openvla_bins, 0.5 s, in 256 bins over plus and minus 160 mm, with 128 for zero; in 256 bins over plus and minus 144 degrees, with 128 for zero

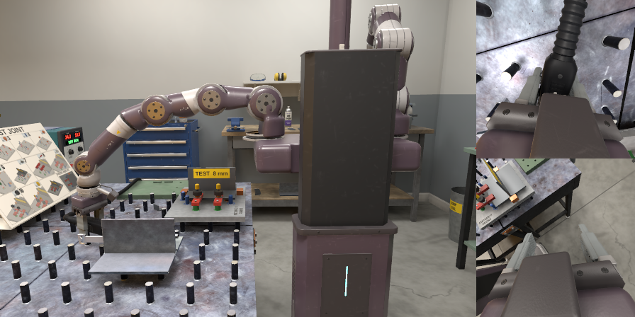R 374 -132 1354, -61 64 47, 47 -18 86, 80. L -473 230 1040, -6 97 25, 45 -20 87, 50. Base. Camera 481, -2 -98 -19

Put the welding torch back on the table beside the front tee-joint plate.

128 128 128 128 128 128 216 128 131 129 128 128 128 167 128 128 128
